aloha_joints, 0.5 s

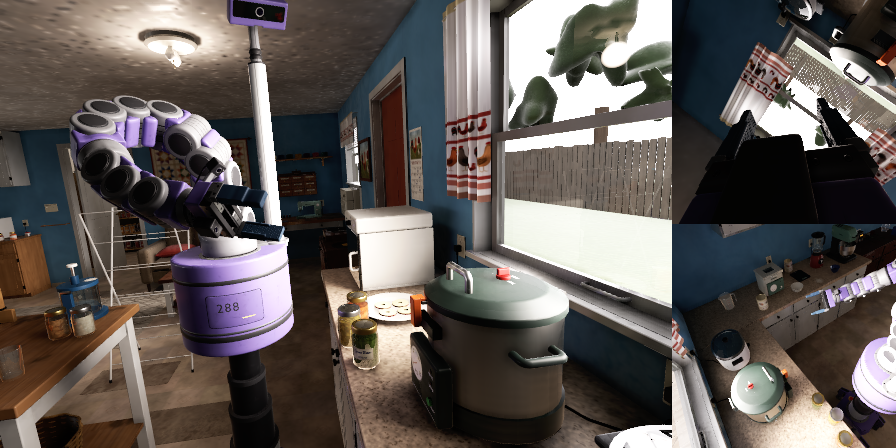R joints 21 9 30 34 45 12 -11, 507 85 496, 52 84 -15, -66 29 -69, 88. Torso joints 351. Base. Camera 1071 46 568, -95 26 -16, 28 96 -7
[0.369, 0.148, 0.530, 0.596, 0.781, 0.218, -0.188, 0.94, 0.351, 0.000, 0.000, 0.000]

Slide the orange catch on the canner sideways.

[0.100, 0.163, 0.541, 0.616, 1.030, 0.136, -0.705, 0.90, 0.351, 0.000, 0.000, 0.000]
